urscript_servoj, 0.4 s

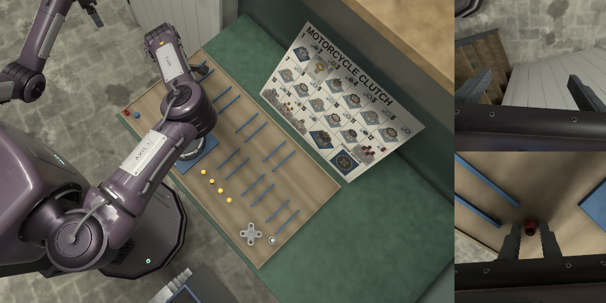R joints 88 1 -119 64 -62 10 32, 526 2 35, 0 0 -100, -82 -57 0, 27. L joints 26 12 8 86 18 -114 -59, 545 371 126, 0 0 -100, 50 87 0, 110. Torso joints 827. Base. Camera 221 -412 1056, 21 15 -97, 60 -80 1
servoj([1.5296, 0.0096, -2.0734, 1.1191, -1.0893, 0.1716, 0.5591]) # right
rq_move(193) # right
servoj([0.4460, 0.2136, 0.1323, 1.5084, 0.3145, -1.9961, -1.0246]) # left
rq_move(0) # left
set_torso([0.827])
set_base([0.000, 0.000, 0.0000])

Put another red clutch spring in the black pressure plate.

servoj([1.5290, 0.0071, -2.0739, 1.1159, -1.0904, 0.1732, 0.5584]) # right
rq_move(255) # right
